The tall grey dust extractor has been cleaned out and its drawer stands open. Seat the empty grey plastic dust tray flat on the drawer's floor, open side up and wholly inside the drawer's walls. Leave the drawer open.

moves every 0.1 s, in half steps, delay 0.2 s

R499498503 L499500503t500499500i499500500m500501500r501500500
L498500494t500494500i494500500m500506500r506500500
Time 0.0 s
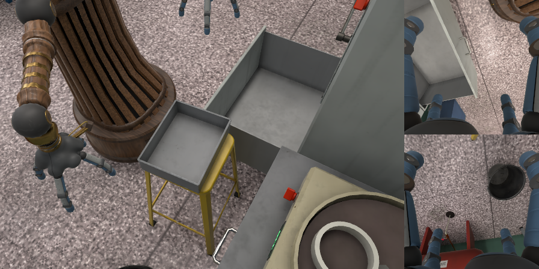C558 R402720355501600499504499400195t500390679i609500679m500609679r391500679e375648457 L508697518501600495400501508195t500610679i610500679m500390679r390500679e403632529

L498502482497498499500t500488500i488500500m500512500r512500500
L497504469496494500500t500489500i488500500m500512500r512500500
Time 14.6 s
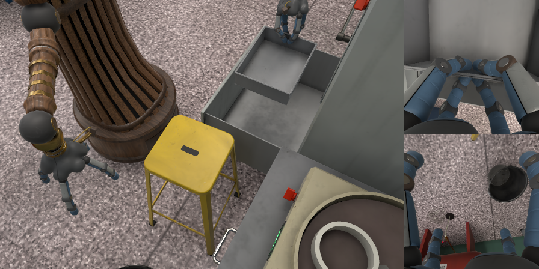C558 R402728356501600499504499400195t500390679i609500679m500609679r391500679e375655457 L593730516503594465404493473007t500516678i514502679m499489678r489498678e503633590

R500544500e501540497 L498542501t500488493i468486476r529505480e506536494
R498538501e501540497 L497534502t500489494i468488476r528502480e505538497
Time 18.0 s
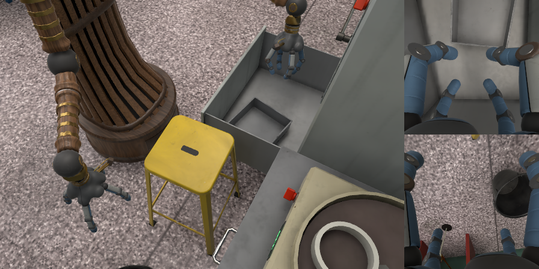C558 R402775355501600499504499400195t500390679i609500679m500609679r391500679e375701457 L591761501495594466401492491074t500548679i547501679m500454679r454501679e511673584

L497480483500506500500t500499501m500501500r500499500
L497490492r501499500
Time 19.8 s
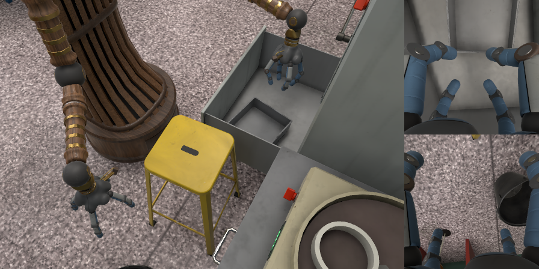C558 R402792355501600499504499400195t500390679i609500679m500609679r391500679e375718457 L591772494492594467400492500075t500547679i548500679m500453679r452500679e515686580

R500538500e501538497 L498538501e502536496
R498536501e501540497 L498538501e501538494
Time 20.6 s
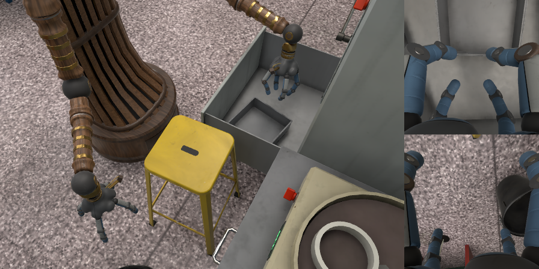C558 R402811355501600499504499400195t500390679i609500679m500609679r391500679e375736457 L591791494492594467400491500075t500547679i548500679m500453679r452500679e515704580

R500540500e501540497 L498540501e503538493
R498538501e501540497 L498538501e502538496
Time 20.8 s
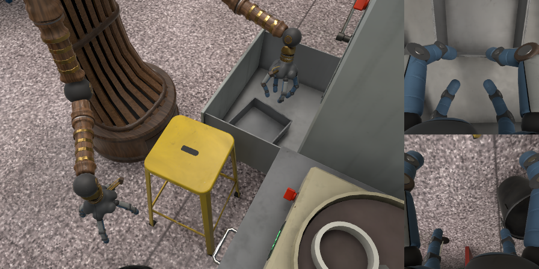C558 R402816356501600499504499400195t500390679i609500679m500609679r391500679e375740457 L591795494492594467400491500075t500547679i548500679m500453679r452500679e515709580

R498530501e502540499 L498530501e503538498
R500520500e502534499 L498520501e504532500
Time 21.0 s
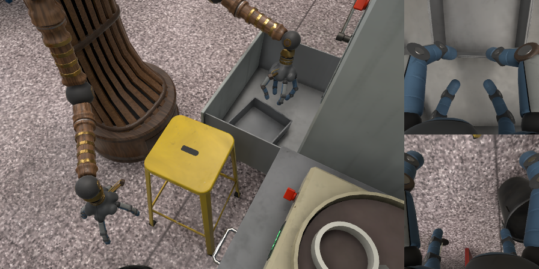C558 R402820355501600499504499400195t500390679i609500679m500609679r391500679e375745457 L591800494492594467400491500075t500547679i548500679m500453679r452500679e515713580

R501510502e501518497 L498510501e503516498
hold
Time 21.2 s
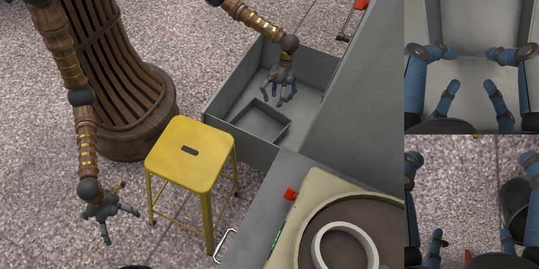C558 R402823356501600499504499400195t500390679i609500679m500609679r391500679e375749457 L591803494492594467400491500075t500547679i548500679m500453679r452500679e515718580

hold
hold
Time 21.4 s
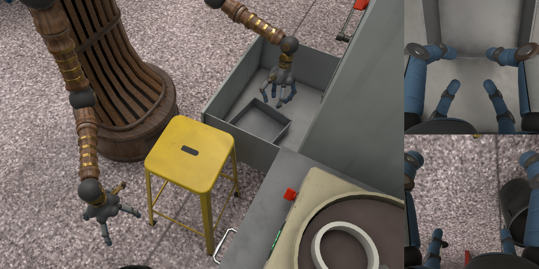C558 R402825356501600499504499400195t500390679i609500679m500609679r391500679e375752457 L590805494492594467400491500075t500547679i548500679m500453679r452500679e515720581

hold
Lt500498500m500501500
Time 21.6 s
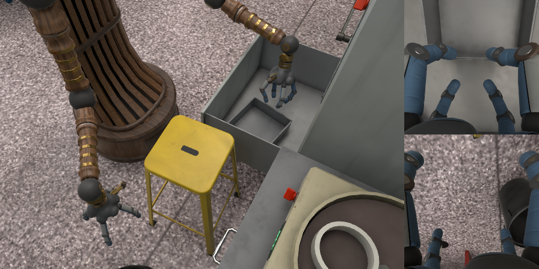C558 R402825356501600499504499400195t500390679i609500679m500609679r391500679e375752457 L591805494492594467400491500075t500547679i548500679m500453679r452500679e515720581

L495506496t500494500i495500500m500506500r505500500
L491516494
L489526490t500494500m500506500r505500500
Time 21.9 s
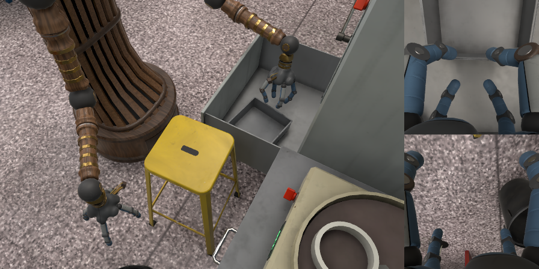C558 R402825356501600499504499400195t500390679i609500679m500609679r391500679e375752457 L591805494492594467400491500075t500547679i548500679m500453679r452500679e515720581

L489532490t500494500i495500500m500506500r505500500
L490538492t500494500i495500500m500506500r505500500
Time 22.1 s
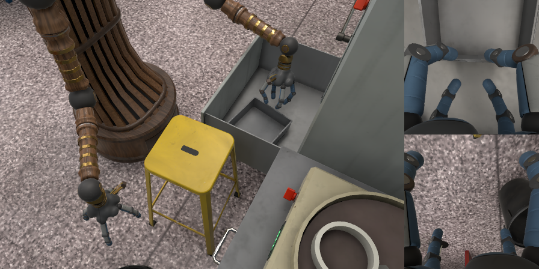C558 R402825356501600499504499400195t500390679i609500679m500609679r391500679e375752457 L590806494492594467400491500069t500544679i546500679m500455679r454500679e515720580

L492544495t500494500m500506500r505500500
L496544498t500494500i495500500m500506500r505500500
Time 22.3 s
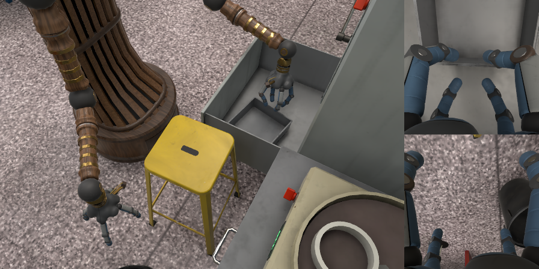C558 R402826356501600499504499400195t500390679i609500679m500609679r391500679e375752457 L589811492492594467400491500060t500540679i543500679m500459679r458500679e514721578

L498540501t500494500i495500500m500506500r505500500
L498532501t500494500m500506500r505500500
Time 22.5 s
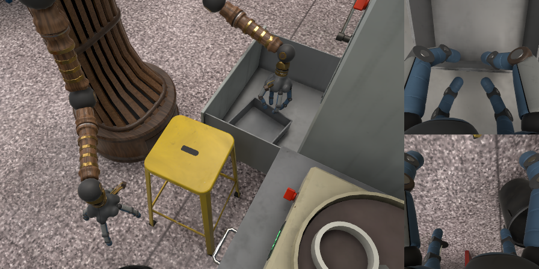C558 R402826356501600499504499400195t500390679i609500679m500609679r391500679e375752457 L588816492492594467400491500053t500536679i540500679m500463679r461500679e514721576

L498526501t500494500i495500500m500506500r505500500
L498518501t500494500i495500500m500506500r505500500
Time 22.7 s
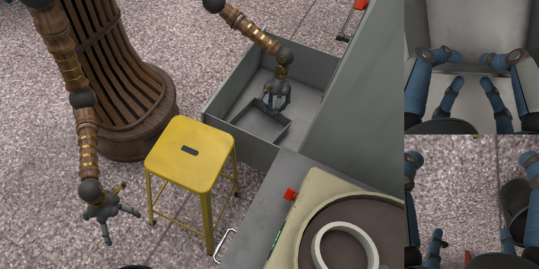C558 R402826356501600499504499400195t500390679i609500679m500609679r391500679e375752457 L588820491492594467400491500048t500533679i538500679m500465679r463500679e514721573

L500512500t500494499m500506499r505500500
L500506500t500494500i495500500m500506500r505500500
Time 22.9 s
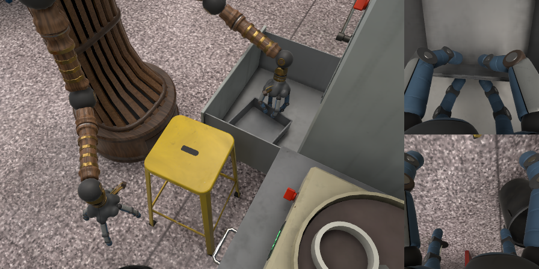C558 R402826356501600499504499400195t500390679i609500679m500609679r391500679e375752457 L588824491492594467400491500039t500528679i535500679m500470679r466500679e514721571

Lt500494500i495500500m500506500r505500500
Lt500495500i495500500m500505500r506500500
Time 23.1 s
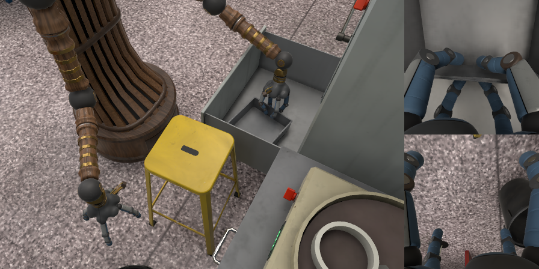C558 R402826356501600499504499400195t500390679i609500679m500609679r391500679e375752457 L588826491492594467400491500032t500525679i532500679m500473679r469500679e514720570

Lt500494500i495500500m500506500r506500500
Lt500494500i495500500m500506500r506500500
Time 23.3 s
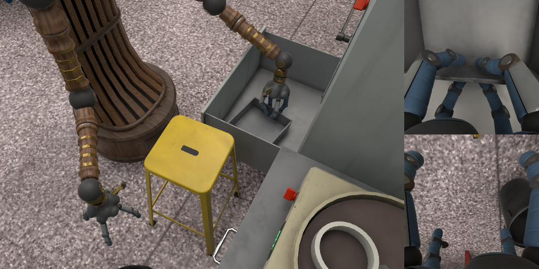C558 R402826356501600499504499400195t500390679i609500679m500609679r391500679e375752457 L588826491492594467400491500025t500521679i530500679m500476679r472500679e514720570

Lt500495500i495500500m500506500r506500500
L498498501t500500499i495500499m500507499r506500499
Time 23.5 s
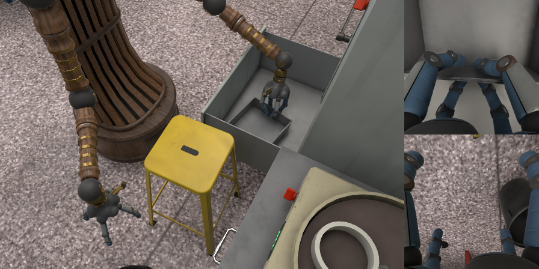C558 R402826356501600499504499400195t500390679i609500679m500609679r391500679e375752457 L588826491492594467400491500020t500519679i528500679m500478679r474500679e514720570

L497498499i495500500m500507499r506500499
Li495500500m500502499r506500500
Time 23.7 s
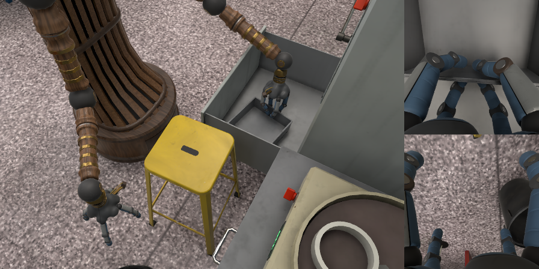C558 R402826356501600499504499400195t500390679i609500679m500609679r391500679e375752457 L588826491492594467400491500014t500515680i525500679m500482680r478500679e514720570

Li496500500r505500500
Li495500500r505500500
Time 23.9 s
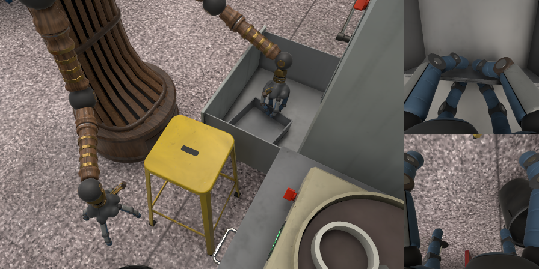C558 R402826356501600499504499400195t500390679i609500679m500609679r391500679e375752457 L588826491492594467400492500011t500516679i521500679m499485680r482500679e514721570

Li495500500r501500500
Li495500500
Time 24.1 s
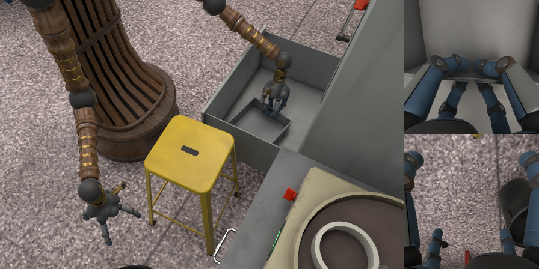C558 R402826356501600499504499400195t500390679i609500679m500609679r391500679e375752457 L588826491492594467400492500012t500517679i519500679m499486680r484500679e514721570

Li498499499m501502499r503500498
Lt500491496i488499493m501513493r515500492
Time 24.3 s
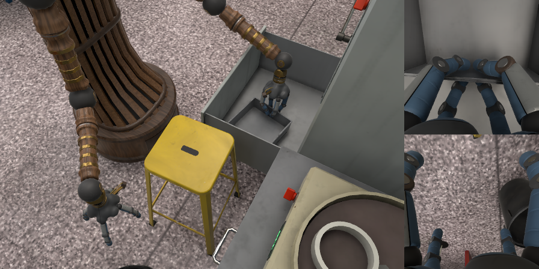C558 R402826356501600499504499400195t500390679i609500679m500609679r391500679e375752457 L588826491492594467400492500012t500517679i517501679m499485679r486500680e514721570

Lt500484491i478499485m501524485r526500484
Lt500480487i471500479m500529480r532500478
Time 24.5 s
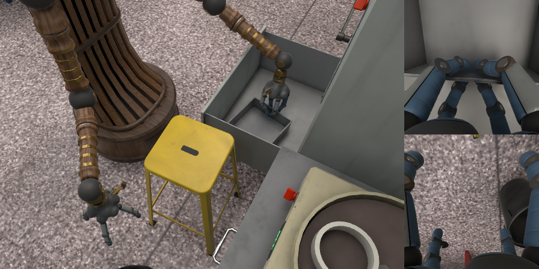C558 R402826356501600499504499400195t500390679i609500679m500609679r391500679e375752457 L588826491492594467400492500012t500517679i516500680m500485679r485500679e514721570

Li472499480r530502479
Li473498481r528503480
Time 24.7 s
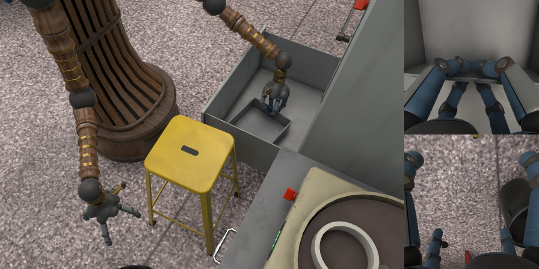C558 R402826356501600499504499400195t500390679i609500679m500609679r391500679e375752457 L588826491492594467400492500008t500515678i514501678m499488678r488499678e514721570

hold
Li473497481
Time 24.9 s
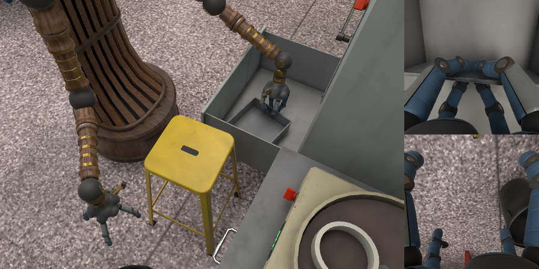C558 R402826356501600499504499400195t500390679i609500679m500609679r391500679e375752457 L588826491492594467400492500006t500514678i514502678m499488678r489498678e514721570

Lr528504480
L499490503
L502480506
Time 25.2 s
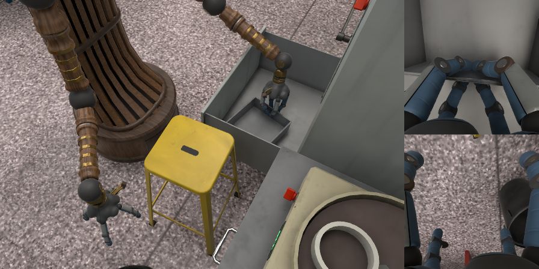C558 R402826356501600499504499400195t500390679i609500679m500609679r391500679e375752457 L588826491493594468400492500006t500514678i514502678m499488678r489498678e514721570

L505468511497498502500
L506456517497494502500e502502534
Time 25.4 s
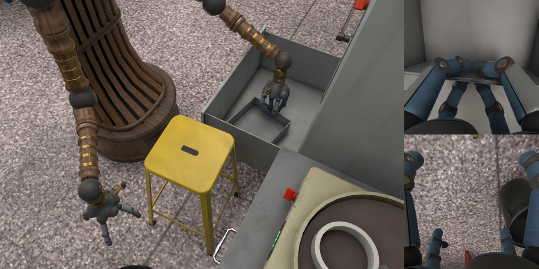C558 R402826356501600499504499400195t500390679i609500679m500609679r391500679e375752457 L588825491493594468400492500006t500514678i514502678m499488678r489498678e514721570

L506450529498488501500t500481488i473495481r528506480e497506544
L507454541498484501500e489512547
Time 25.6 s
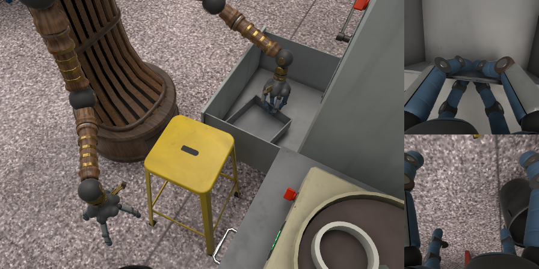C558 R402826356501600499504499400195t500390679i609500679m500609679r391500679e375752457 L589822493493594467400492498006t500515678i514503678m500488678r489498678e513721572

L508468550497480502500i472492481r528508481
L507482557497480502500
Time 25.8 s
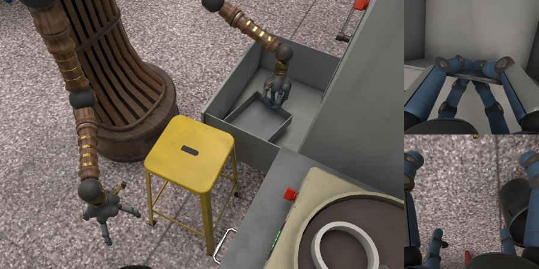C558 R402826356501600499504499400195t500390679i609500679m500609679r391500679e375752457 L590816496496595468400493493006t500514678i514504678m501489677r489497678e512722578

L503492557498482504500i472491480r527510481
L504496554498484504500
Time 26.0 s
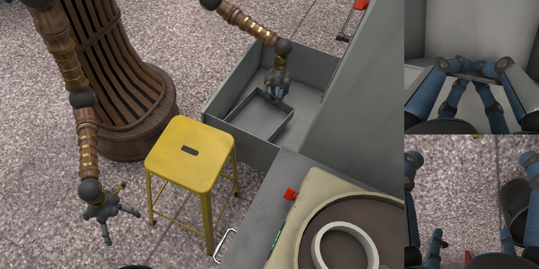C558 R402826356501600499504499400195t500390679i609500679m500609679r391500679e375752457 L591814502499594467401493485006t500515678i514503678m501489677r489497678e510725584

L502498544497488502500
L503496531497494502500i472490480r527511481
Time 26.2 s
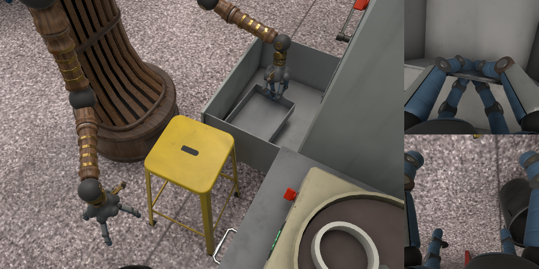C558 R402826356501600499504499400195t500390679i609500679m500609679r391500679e375752457 L591813508501594467403493478006t500515678i515503678m501489677r489497678e507727588

L500498519
L500496507497498502500
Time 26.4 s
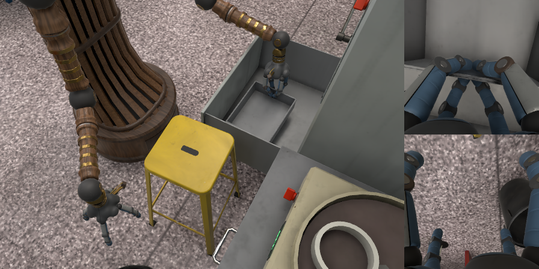C558 R402826356501600499504499400195t500390679i609500679m500609679r391500679e375752457 L592814513502594467404493474006t500515678i515503678m501489677r489497678e504729591

Li471489480r527513481
L500496500497500502500
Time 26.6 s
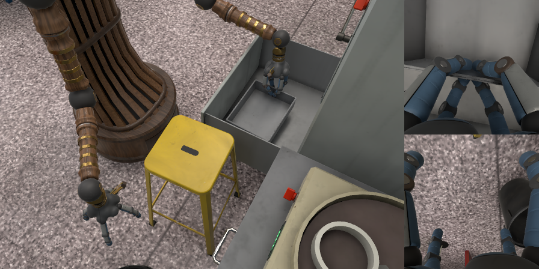C558 R402826356501600499504499400195t500390679i609500679m500609679r391500679e375752457 L592814514502594467404493474006t500515678i515503678m501489677r489497678e504729592

hold
L498496501495500503500i471488480r527514481
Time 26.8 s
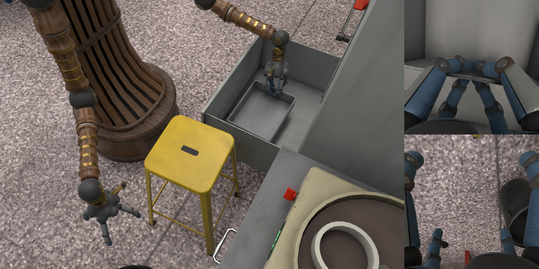C558 R402826356501600499504499400195t500390679i609500679m500609679r391500679e375752457 L592814514502594467404493473006t500515678i514503678m500489677r489497678e503730592

hold
Li471487479r527515480
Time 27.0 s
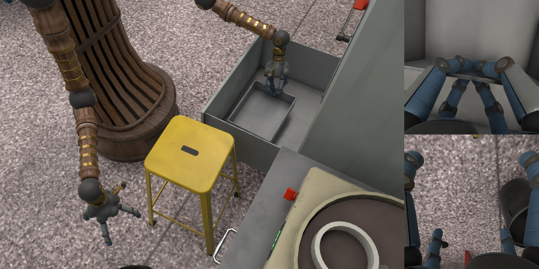C558 R402826356501600499504499400195t500390679i609500679m500609679r391500679e375752457 L592814514502594467404492474006t500515678i514503678m500489677r489497678e504729592

L498504501496498505500
L499520503495496508500
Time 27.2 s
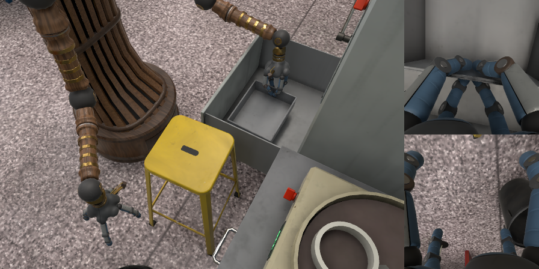C558 R402826356501600499504499400195t500390679i609500679m500609679r391500679e375752457 L592814514501594466404492474006t500515678i514503678m500489677r489497678e504729592

L502534503495494510500i472486479r527516480
L502540503494492513500
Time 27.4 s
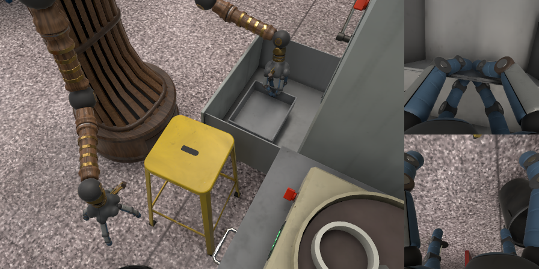C558 R402826356501600499504499400195t500390679i609500679m500609679r391500679e375752457 L592815514500594466404490473006t500515678i514503678m500489677r489497678e504729592

L501536502493492511500
L499526503
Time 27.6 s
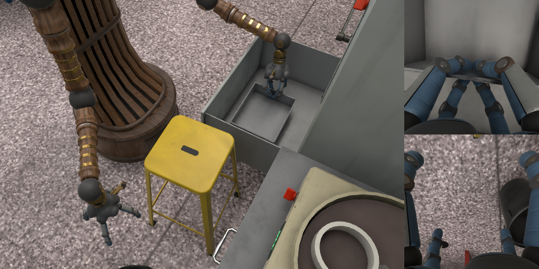C558 R402826356501600499504499400195t500390679i609500679m500609679r391500679e375752457 L592819515498594465405487471006t500515678i514502678m500489677r489498678e506728590

L499518503
L499512503e512492493
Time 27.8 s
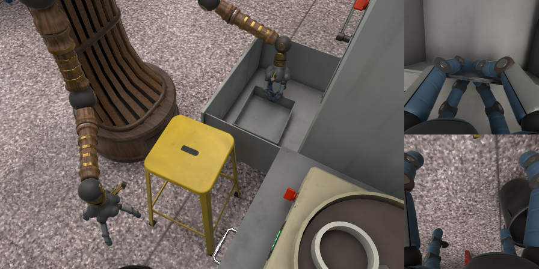C558 R402826356501600499504499400195t500390679i609500679m500609679r391500679e375752457 L593824515495593463407482468006t500515678i514502678m499489677r489498678e508726586

L498506501t500480487i472485480r527516481
hold
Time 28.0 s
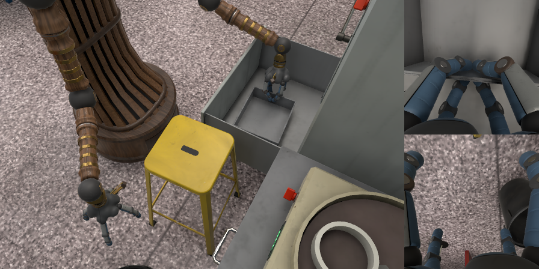C558 R402826356501600499504499400195t500390679i609500679m500609679r391500679e375752457 L593826515495593463407482468006t500515678i514502678m500489677r489498678e508726585

L496504500498500504500
hold
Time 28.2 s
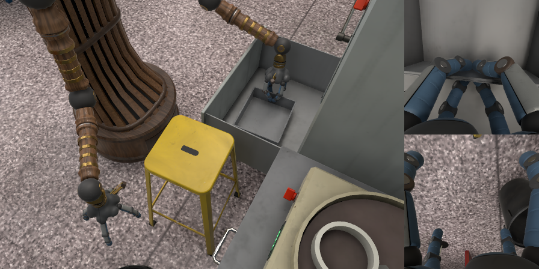C558 R402826356501600499504499400195t500390679i609500679m500609679r391500679e375752457 L593826515496593463407483468006t500515678i514502678m500489677r489498678e509726586

Li472484480m500527481r526516481
L496504500501500502500t500490494i484494491m500514491r515506491
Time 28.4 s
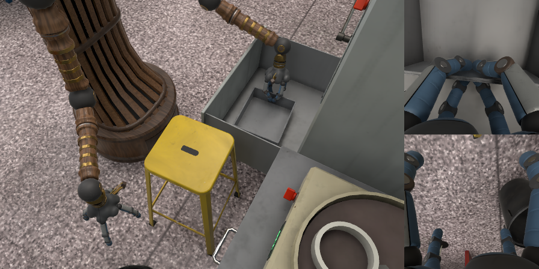C558 R402826356501600499504499400195t500390679i609500679m500609679r391500679e375752457 L593826515495593463407483468006t500515678i514502678m500489677r489498678e509726585

L494502502t500499500i499500500m500501500r501500500
Lt500501500i501500500m500499500r499500500
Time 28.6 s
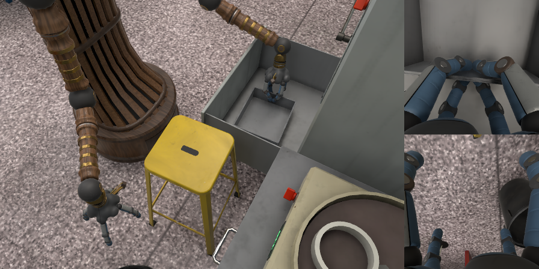C558 R402826356501600499504499400195t500390679i609500679m500609679r391500679e375752457 L593826515496593463407483468006t500515678i514502678m500489677r489498678e509726585

L497500502t500501500i501499500m500498500r498500500
Lt500502499i502499499m500498499r498500499
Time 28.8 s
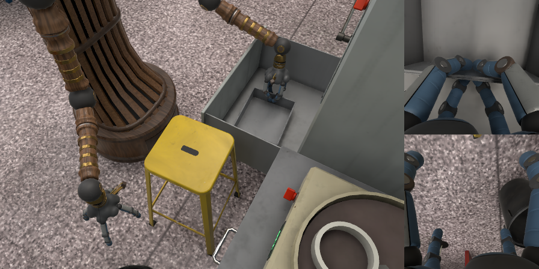C558 R402826356501600499504499400195t500390679i609500679m500609679r391500679e375752457 L593826515496593464407483468008t500516679i515504679m500488678r488498678e509726585

Lt500503499i503499499m500497499r498500499
L498496501t500510500i510497500m500490501r489501500
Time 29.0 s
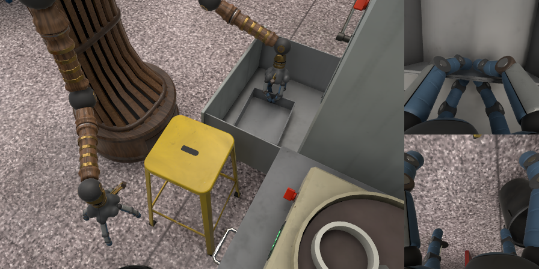C558 R402826356501600499504499400195t500390679i609500679m500609679r391500679e375752457 L593826515495593464407482468010t500517679i516504679m500487678r487498678e509726585

L498488501t500515500i518496500m500484501r484501500
L498478501t500518501i519497501m500480502r479501501
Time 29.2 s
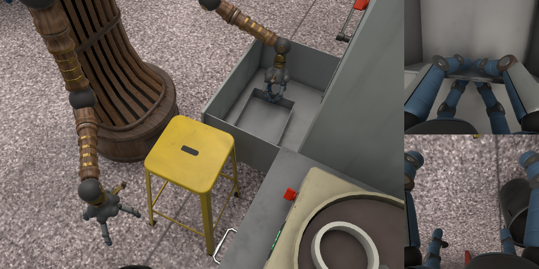C558 R402826356501600499504499400195t500390679i609500679m500609679r391500679e375752457 L593827515495593464407482468013t500519678i517503678m500486677r486498678e509726585

L498468501t500518500i519499501m500479501r479501501
L498454501t500517500i518500501m500479501r479501501
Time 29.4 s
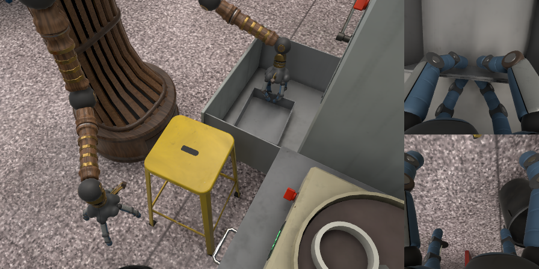C558 R402826356501600499504499400195t500390679i609500679m500609679r391500679e375752457 L593825515495593464407482468032t500529678i527500678m500477678r476499678e509726586

L498442501t500517500i518500500m500479500r480501500
L498426501t500518500i519500500m500480500r480500500e500496526
